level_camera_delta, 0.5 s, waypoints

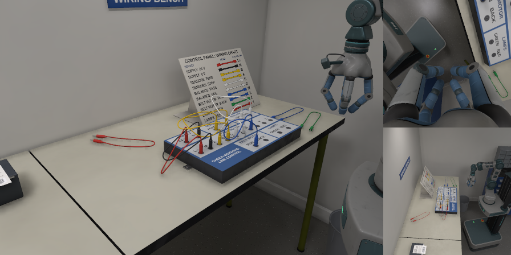R 451 296 823, 0 100 0, 44 0 90, 27, tips 0 -23 157, 24 0 157, 0 23 157, -23 0 157. Base. Camera 1317, 0 41 91, 100 0 0

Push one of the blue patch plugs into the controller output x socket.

R501501501500501500501t500500500i500500500m500500500r500500500 B605487354
